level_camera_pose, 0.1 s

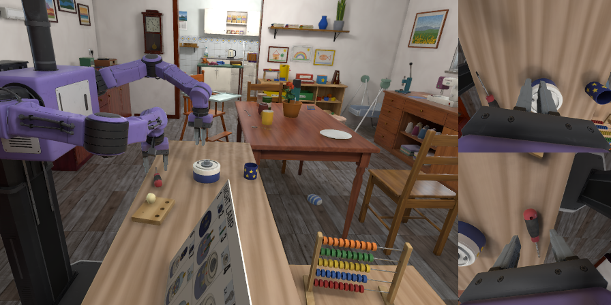R -260 477 1007, -5 98 21, -95 1 -31, 60. L -105 422 1170, 0 100 0, 99 0 -14, 16. Base. Camera 1328, 2 37 93, 100 -5 0
R435619502495598521405501469060 L474606542500600500599500486016 B500500500

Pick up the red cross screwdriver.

R434621507494597523404500472060
